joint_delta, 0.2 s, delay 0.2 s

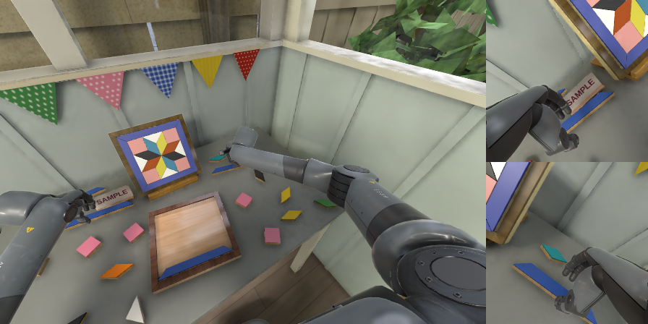R joints 51 39 -59 74 37 -52 49, 724 -166 46, 0 0 -100, 100 6 0, 39, tips 17 19 123, 26 74 124, 6 74 124, -13 41 66. L joints 11 44 -11 101 30 -67 28, 600 376 69, -1 -1 -100, -99 -12 1, 39, tips 16 -19 123, 26 -74 124, 6 -75 124, -13 -40 66. Torso joints 706. Base. Camera 128 -25 625, 69 -22 -69, -30 -95 0

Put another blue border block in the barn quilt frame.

R499501500501500500500501t500500500i500500500r500500500 L541501504382521554462499t500500500i500500500m500500500r500500499 B500500500
